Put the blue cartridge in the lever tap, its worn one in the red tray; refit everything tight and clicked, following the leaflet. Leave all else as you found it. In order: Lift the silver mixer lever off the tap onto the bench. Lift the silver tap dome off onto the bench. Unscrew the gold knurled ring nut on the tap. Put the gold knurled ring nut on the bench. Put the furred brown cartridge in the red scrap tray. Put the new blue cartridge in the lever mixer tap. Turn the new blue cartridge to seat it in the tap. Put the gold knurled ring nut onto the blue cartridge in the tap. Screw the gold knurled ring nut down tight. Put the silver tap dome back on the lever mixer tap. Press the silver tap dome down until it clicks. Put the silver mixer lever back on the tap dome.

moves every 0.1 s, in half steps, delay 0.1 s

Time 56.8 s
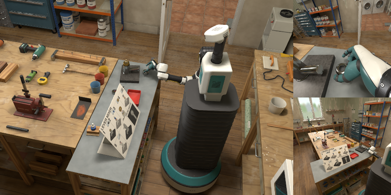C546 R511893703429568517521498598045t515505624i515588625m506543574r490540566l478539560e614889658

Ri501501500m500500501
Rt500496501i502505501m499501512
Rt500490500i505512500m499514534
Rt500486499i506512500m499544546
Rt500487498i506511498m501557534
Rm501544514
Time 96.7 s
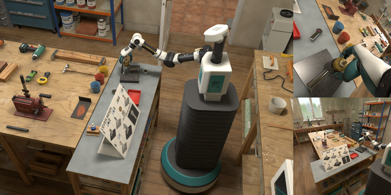C546 R470873698500600500405500467055t515512624i524582626m506581626r490540559l478540553e559853680

R501496494500616500500
R501496497502618499500r500500504l501499504
R501498497502620499500r500500502
R501498497502620499500
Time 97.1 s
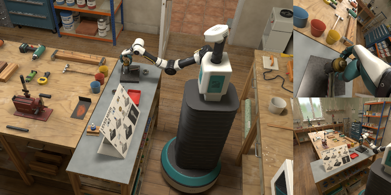C546 R470873698500600499411500546054t515512624i524582626m506581626r490540565l479539559e560862668

R502498496502620499500r500500501
R502496496502614496500
R502496496502606496500
R501496497501596497500t500505500i500495500m500495500
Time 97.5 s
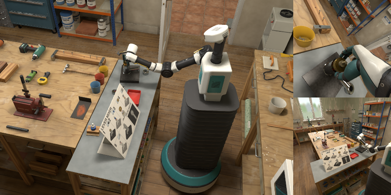C546 R470873698500600499473501596054t515513624i524582626m506581626r490540566l479539559e550856654

R502496496502574499500
R503494498502550499500t499505500i500495500m500495500
R505494497502510499500t499500500i500499500m500499500
R503492498500476500500t501513498i499493499m500494498r500500499l500500499
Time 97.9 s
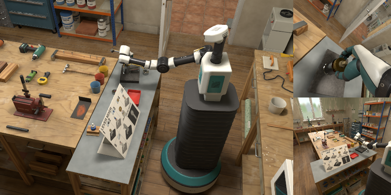C546 R470873698500600500519500598046t514516624i524577626m506577626r490540566l479539559e542842651

R503494498500440500500t503528493i498486497m500487496r500500497l500500497
R502494499500418500500t503535490i498482496m500483495
R503492498500402500500t503530492i499484497m500486496r500500497l501500497
R502492499498392501500t502529493m500486496r500500497
